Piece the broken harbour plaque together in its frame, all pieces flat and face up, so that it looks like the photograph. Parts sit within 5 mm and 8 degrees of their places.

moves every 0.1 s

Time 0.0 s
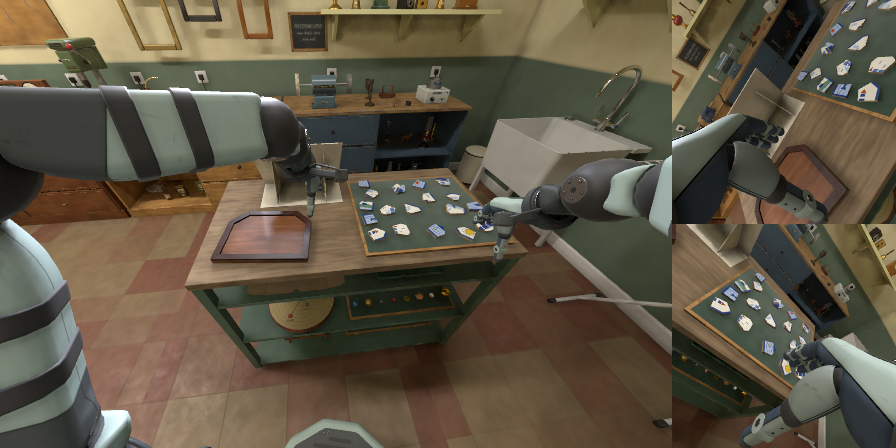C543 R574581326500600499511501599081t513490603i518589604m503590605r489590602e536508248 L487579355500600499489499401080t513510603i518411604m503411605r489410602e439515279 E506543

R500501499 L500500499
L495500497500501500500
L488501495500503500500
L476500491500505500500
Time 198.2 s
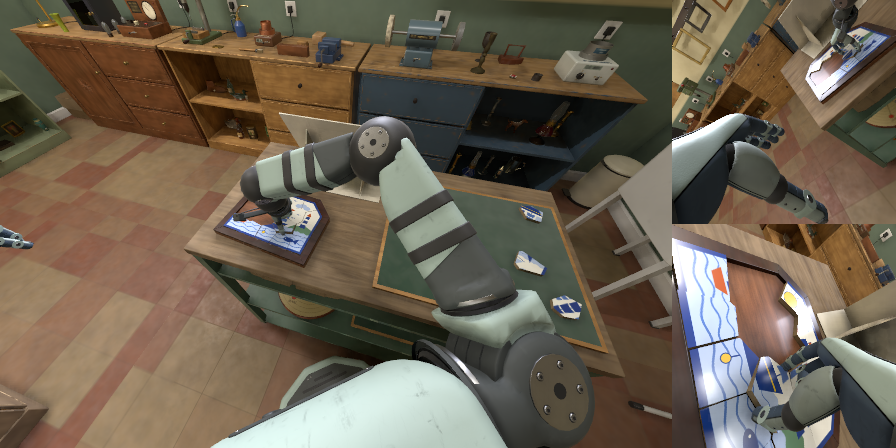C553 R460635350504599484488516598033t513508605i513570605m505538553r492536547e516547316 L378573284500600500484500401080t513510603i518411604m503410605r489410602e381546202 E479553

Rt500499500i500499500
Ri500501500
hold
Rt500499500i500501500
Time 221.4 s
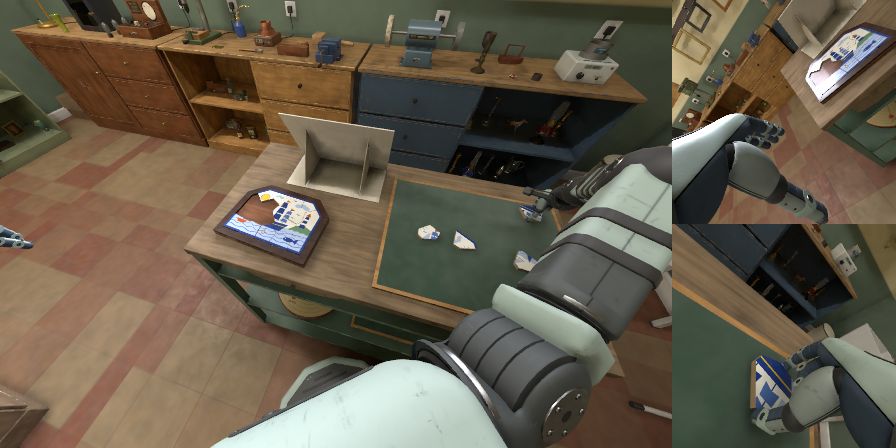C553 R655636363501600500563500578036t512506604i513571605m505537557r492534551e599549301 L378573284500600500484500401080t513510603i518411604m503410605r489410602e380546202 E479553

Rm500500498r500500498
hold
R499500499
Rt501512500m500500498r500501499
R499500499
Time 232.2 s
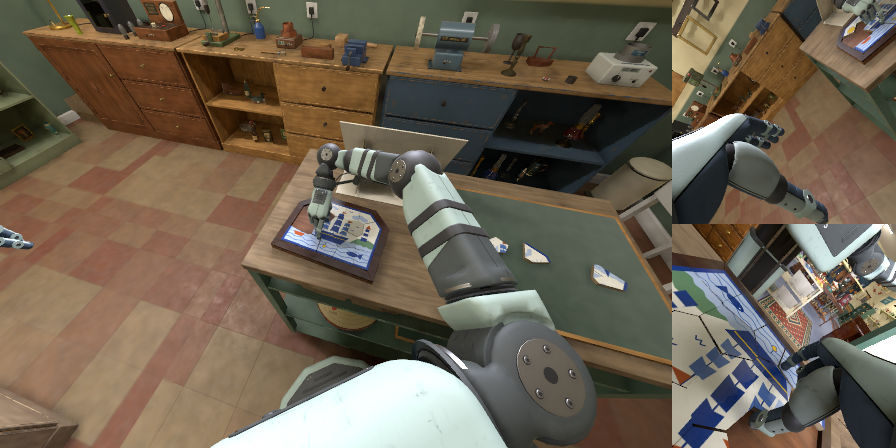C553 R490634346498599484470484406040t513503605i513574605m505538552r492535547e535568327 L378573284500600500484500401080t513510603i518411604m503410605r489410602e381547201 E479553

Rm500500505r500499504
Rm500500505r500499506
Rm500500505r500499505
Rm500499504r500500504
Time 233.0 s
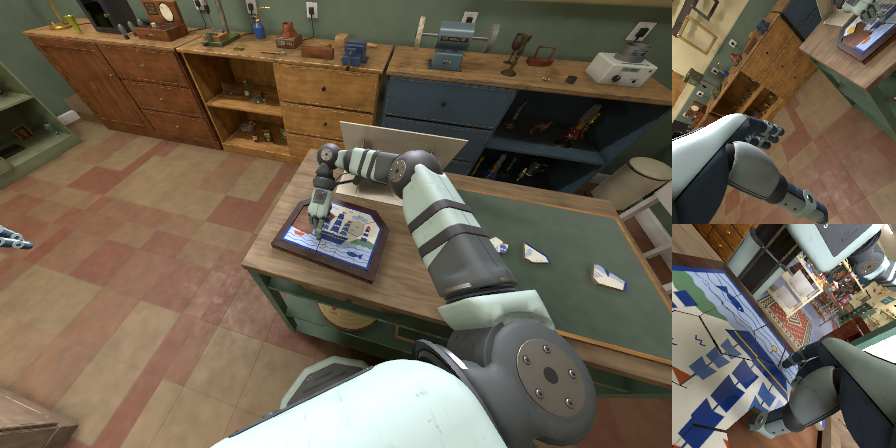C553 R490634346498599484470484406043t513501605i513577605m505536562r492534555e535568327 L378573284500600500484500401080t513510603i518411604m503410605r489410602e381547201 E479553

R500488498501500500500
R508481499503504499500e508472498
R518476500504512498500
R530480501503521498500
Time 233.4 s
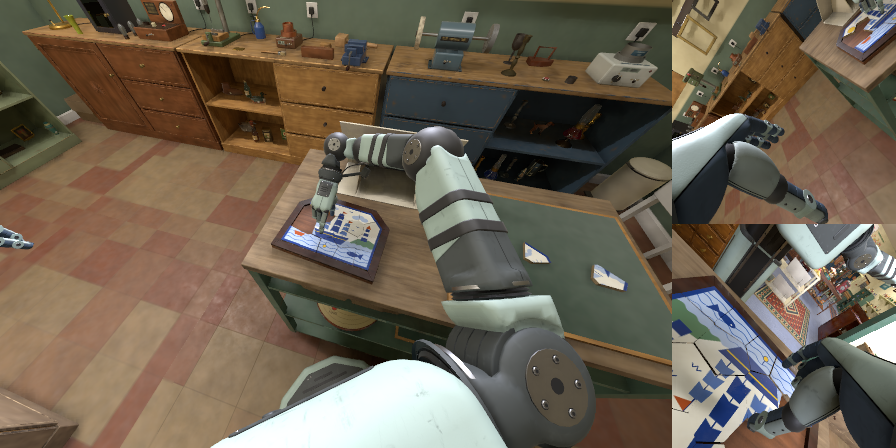C553 R495625347498599489458489410043t513501605i513577605m505536562r492534555e539556326 L378573284500600500484500401080t513510603i518411604m503410605r489410602e381547201 E479553

R542490502501528497500
R548497503500532497500
R548500503500533497500
R548501502500533497500
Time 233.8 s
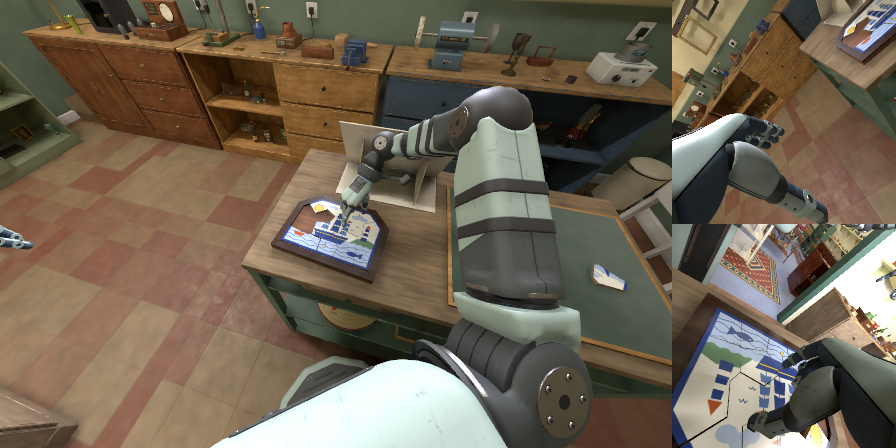C553 R512624348498599490424492435043t513501605i513577605m505536562r492534555e550540320 L378573284500600500484500401080t513510603i518411604m503410605r489410602e380547201 E479553

R548501502500533497500
R548501502501533497500
R548501502501533497500
R548501501500533497500
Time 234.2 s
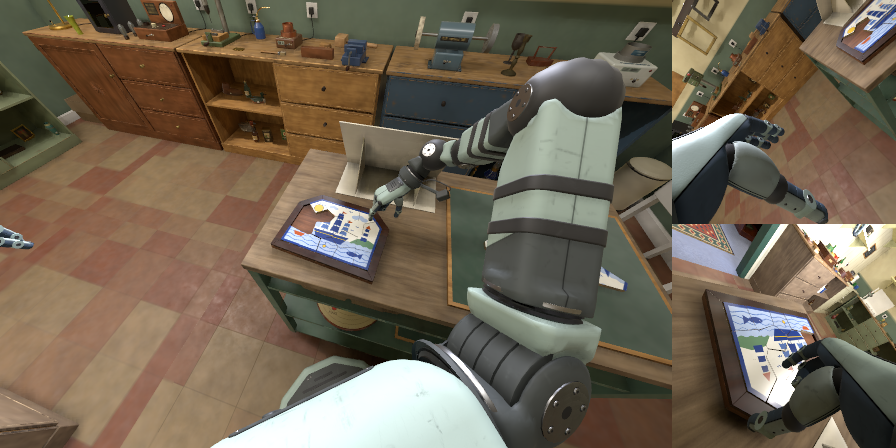C553 R536624350498600492401497487043t513501605i513577605m505536562r492534555e562531313 L378573284500600500484500401080t513510603i518411604m503410605r489410602e380546202 E479553

R548501500500533497500e528485479
R548501499500533497500
R548501499500534497500
R547501498501534497500
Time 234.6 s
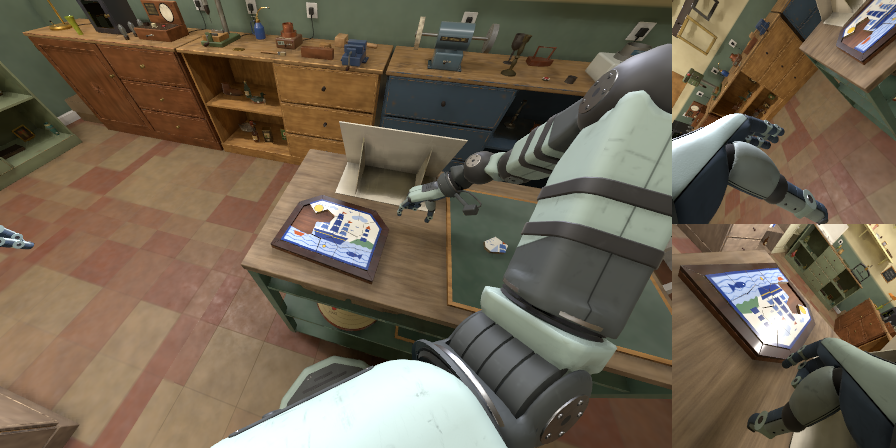C553 R557624350499600493408501538043t513501605i513577605m505536562r492534555e573525304 L378573284500600500484500401080t513510603i518411604m503410605r489410602e380547202 E479553

R547501497501533498500
R547501496500533498500
R547502495500533498500e500493492
R547501494501533498500e491495500
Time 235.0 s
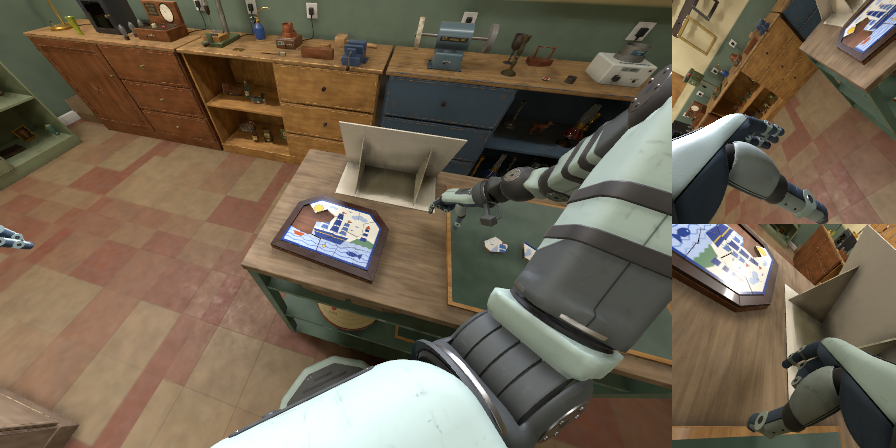C553 R578624348499600495438503579043t513501605i513577605m505536562r492534555e578522297 L378573284500600500484500401080t513510603i518411604m503410605r489410602e380547202 E479553

R546501494501533498500e493496499
R546501492500534498500e495497500
R547501490501534498500e497497499
R546501488501533499500e495500503
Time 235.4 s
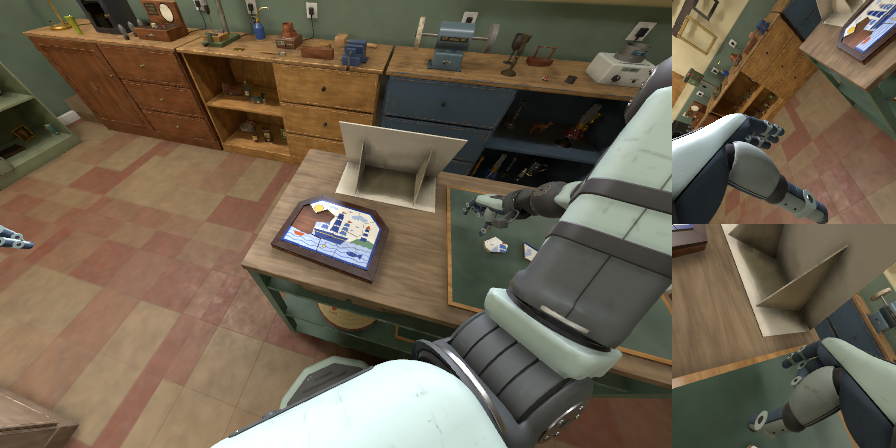C553 R599624344499600497485503599043t513501605i513577605m505536562r492534555e576520297 L378573284500600500484500401080t513510603i518411604m503410605r489410602e380546202 E479553

R545501486501533499500e494502506
R545501484500534499500
R545502482500534499500
R544502479501533499500
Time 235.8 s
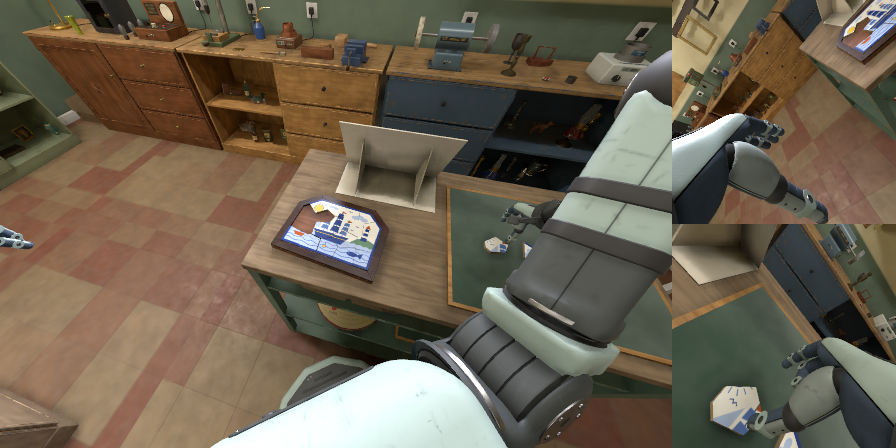C553 R618624337499600498536502593043t513501605i513577605m505536562r492534555e576521298 L378573284500600500484500401080t513510603i518411604m503410605r489410602e380546202 E479553

R543502475501532499500
R539504475501530499500
R533508478500526499500
R524512484500518500500
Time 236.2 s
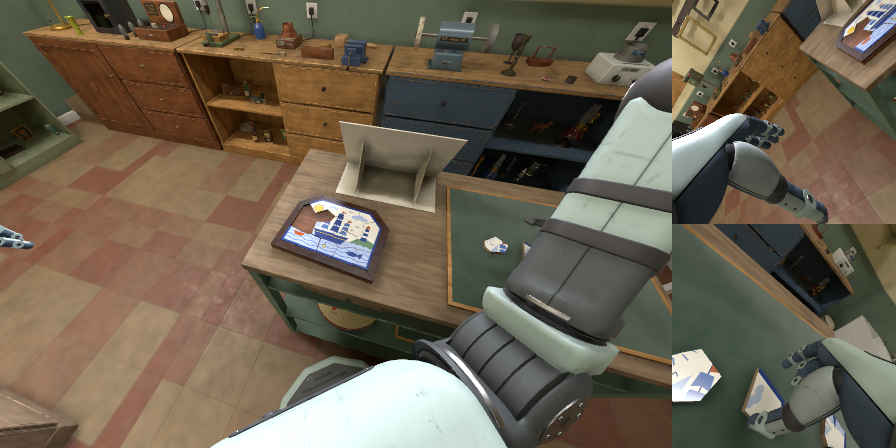C553 R634626327500600499571501570043t513501605i513577605m505536562r492534555e578523299 L378573284500600500484500401080t513510603i518411604m503410605r489410602e380546202 E479553

R513516491500510500500
R505513496500505499500
hold
R500501499500500500500
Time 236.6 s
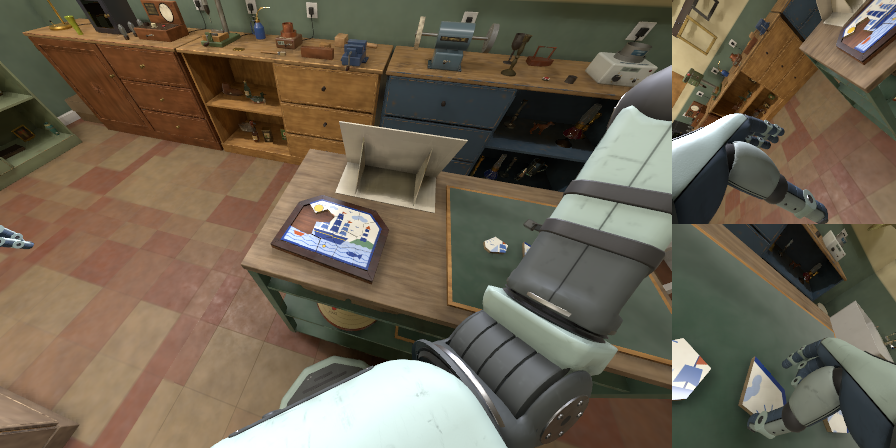C553 R636630326500600500576500565043t513501605i513577605m505536562r492534555e580526300 L378573284500600500484500401080t513510603i518411604m503410605r489410602e380546202 E479553

hold
hold
R500504499
R500508498
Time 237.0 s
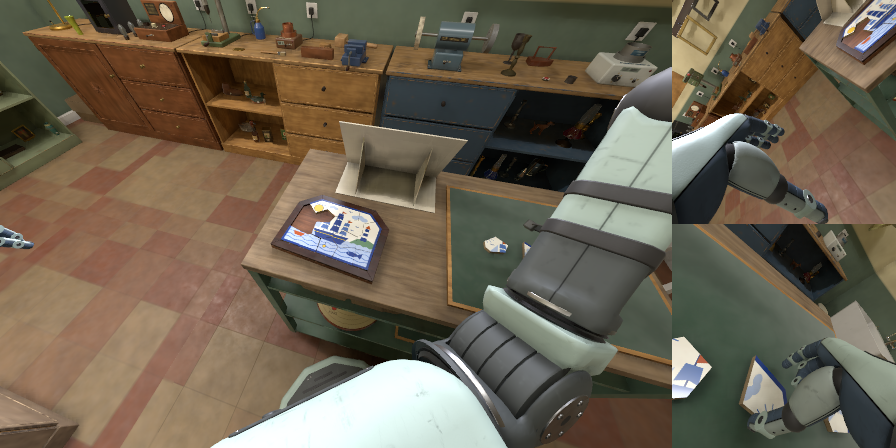C553 R636630326500600500575500566043t513501605i513577605m505536562r492534555e580526300 L378573284500600500484500401080t513510603i518411604m503410605r489410602e380546202 E479553

R500511498
R500512499i500499500
R500510499t500501500i500498500
R500507499t500506500i500493500m500500499r500500499
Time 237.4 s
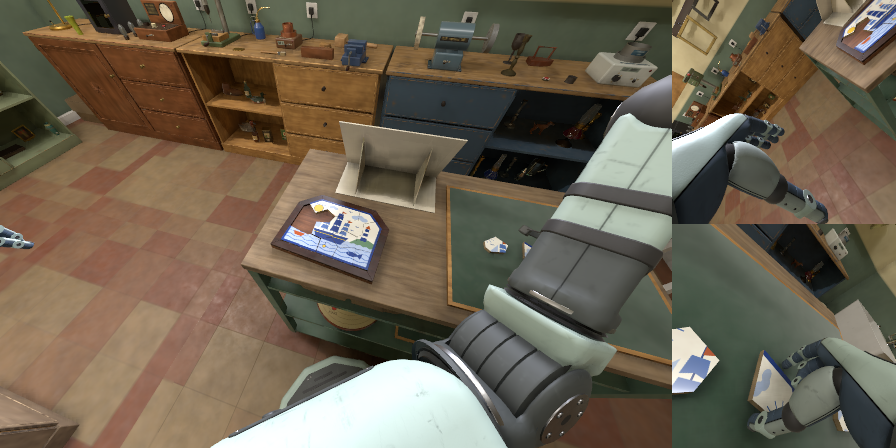C553 R636635325500600500575500566042t513502605i513576605m505536562r492534555e582529301 L378573284500600500484500401080t513510603i518411604m503410605r489410602e380546202 E479553

R500505499t500501500i500499500m500500501r500500501
Rm500500501
Ri500503500m500500501r500500501
Rt500501500i500497500
Rt500505500i500495500
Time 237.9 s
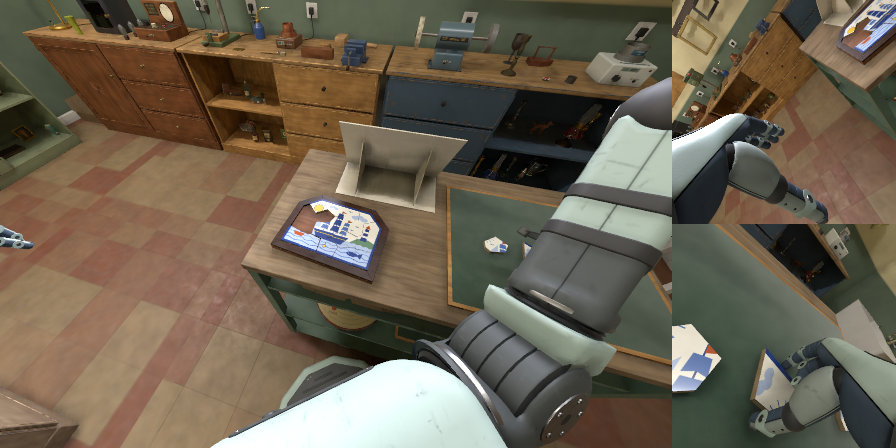C553 R636635325500600500575500566040t513503605i513575605m505536563r492534556e583529302 L378573284500600500484500401080t513510603i518411604m503410605r489410602e380546202 E479553

Rt500504500i500495500
Rt500504500i500495500
Rt500503500i500495500
Rt500503500
Rt500499500i500499500
Rt500504500i500495500m500500499r500500499
Rt501509499i501490499m500500497r500500497
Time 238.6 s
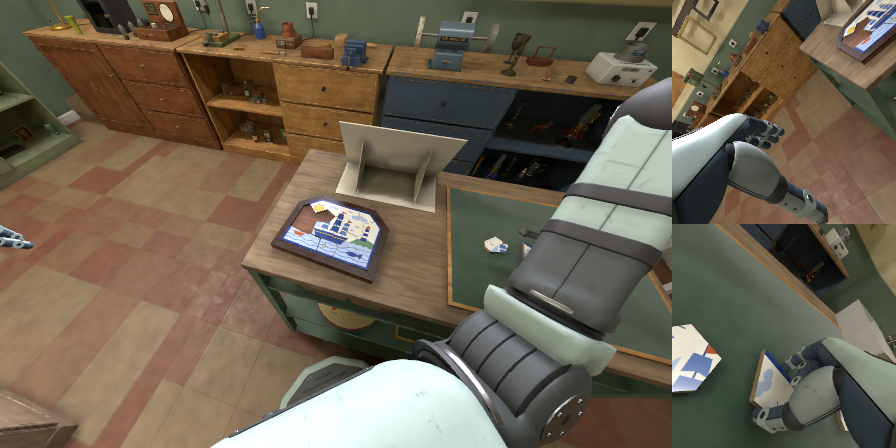C553 R636635325500600500575500566033t513507605i513568605m505536563r492534556e583529302 L378573284500600500484500401080t513510603i518411604m503410605r489410602e380546202 E479553

Rt501512499i501489499
Rm500500497
Rt500513499i501487498m500500497r500500498
Rr500500498
Rm500500497r500500498
hold
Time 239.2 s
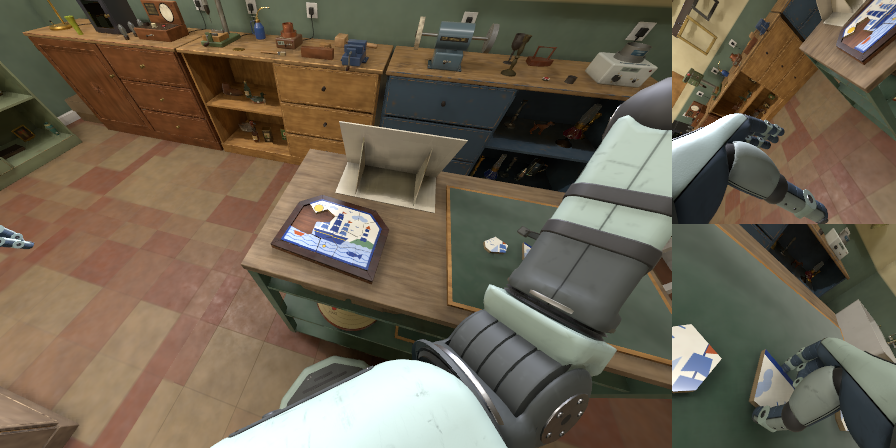C553 R636635325500600500575500566031t512508604i513566605m505537557r492534551e583529302 L378573284500600500484500401080t513510603i518411604m503410605r489410602e380546202 E479553

R500498500t501513499m500500497r500500498
R501491499500499499500
R498483500501498499500
R488476504501494500500m500501498r500501498
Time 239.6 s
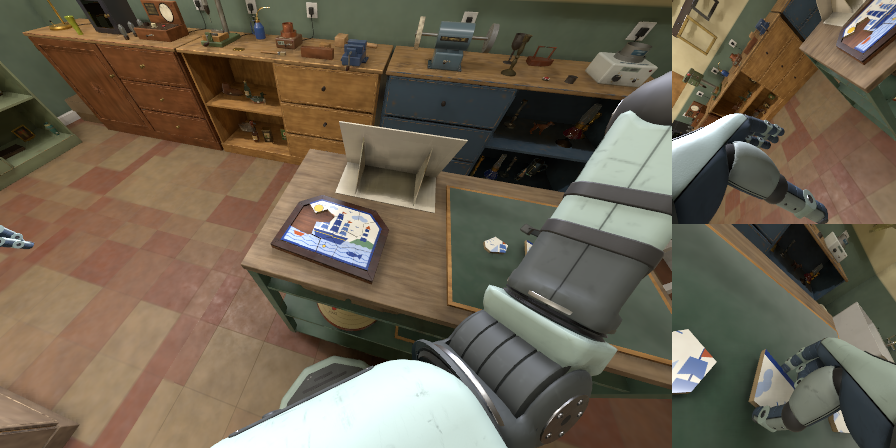C553 R636631325501600500575499567031t512508604i513566605m505537554r492534549e581527301 L378573284500600500484500401080t513510603i518411604m503410605r489410602e380546202 E479553

R476474510500488500500
R463482516500481500500
R452492521500476501500
R448498523500474501500r500501499
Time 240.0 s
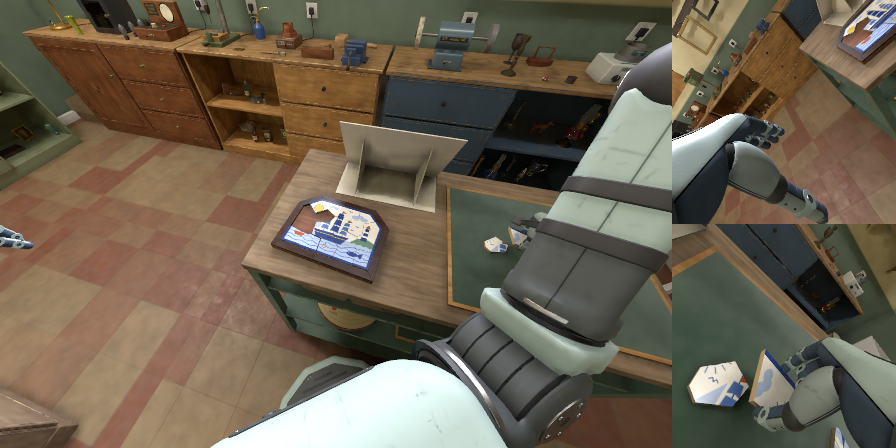C553 R624624331501600500558499581031t512508604i513566605m505538553r492535548e573520299 L378573284500600500484500401080t513510603i518411604m503410605r489410602e380546202 E479553

R447500523501474501500
R446500522501473501500
R446500522501473501500
R446500522501474501500
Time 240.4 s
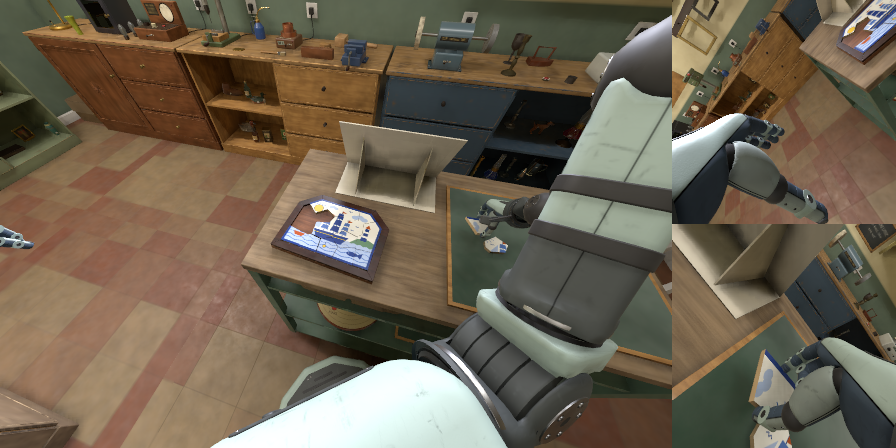C553 R597623343499600501517499599031t513508604i513566605m505538553r492536547e567518299 L378573284500600500484500401080t513510603i518411604m503410605r489410602e380546202 E479553

R445500521501474501500
R445500520501475501500
R444500519501475501500
R444500519502475501500
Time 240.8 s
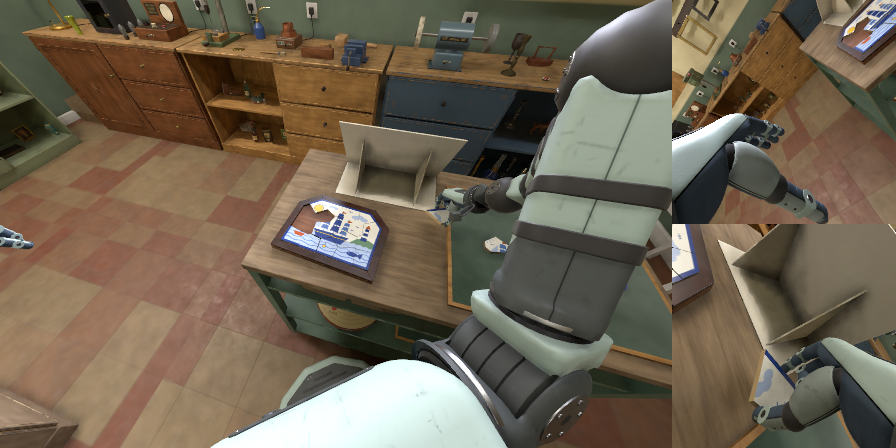C553 R575623351498600501483499598031t513508604i513566605m505538553r492536547e560518302 L378573284500600500484500401080t513510603i518411604m503410605r489410602e380546202 E479553

R443500518502475501500
R442500517501476501500
R441500515501477501500
R441500513502477501500
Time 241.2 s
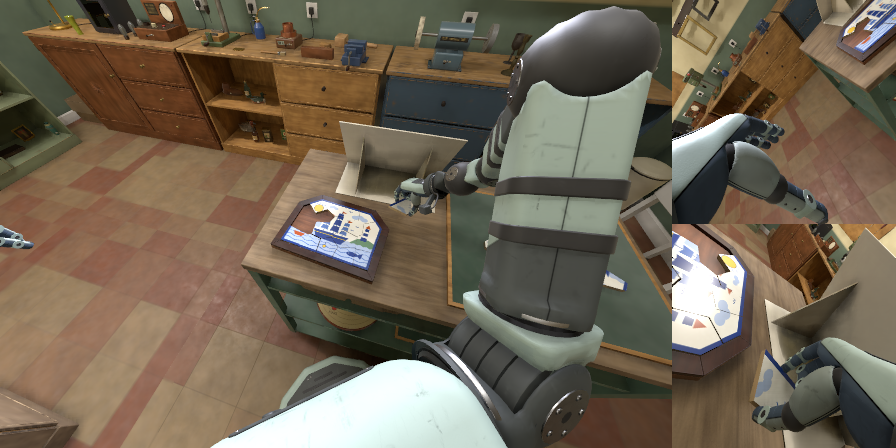C553 R546624360496600501444497583031t512508604i513566605m505538553r492536547e551521306 L378573284500600500484500401080t513510603i518411604m503410605r489410602e380546202 E479553

R440500512502478501500
R439500510502479501500
R438500507502480500500
R437500504502482500500
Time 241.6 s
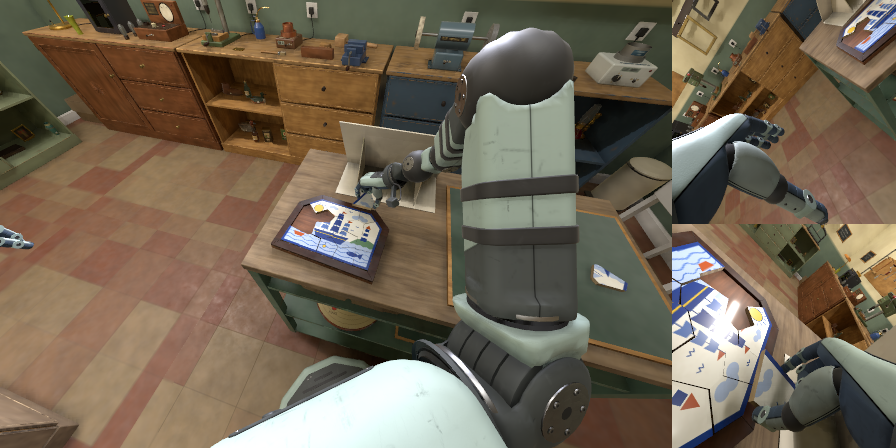C553 R519624365495600502420495560031t512508604i513566605m505538553r492536547e541525310 L378573284500600500484500401080t513510603i518411604m503410605r489410602e380546201 E479553

R436500501502483501500
R436500496502486501500
R438501492501489501500
R445505491501491501500
